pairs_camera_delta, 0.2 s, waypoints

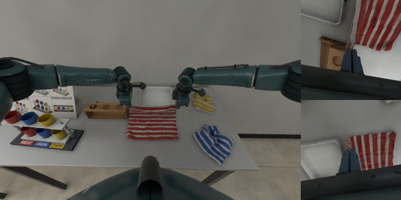R 152 34 624, 0 61 79, 1 79 -61, 2. L -116 30 623, 0 61 79, 1 79 -61, 2. Base. Head 0 43. Camera 578, 0 -73 -68

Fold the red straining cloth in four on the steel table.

R: position x=-1 y=+23 z=-8 rotation rx=+6.0 ry=+0.0 rz=+0.0 grip=+2 | L: position x=-1 y=+23 z=-8 rotation rx=+6.3 ry=+0.0 rz=+0.0 grip=+2
